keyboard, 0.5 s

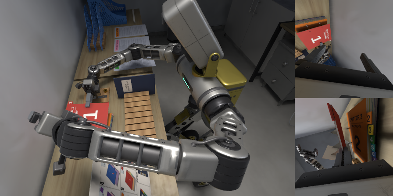R -324 625 537, 0 23 -97, 0 97 23, 3. L -290 398 281, -67 49 55, -63 -77 -9, 110. Base. Camera 728, -4 74 68, 100 5 0

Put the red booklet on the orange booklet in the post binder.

R> a2 f13 s9 k1 x3
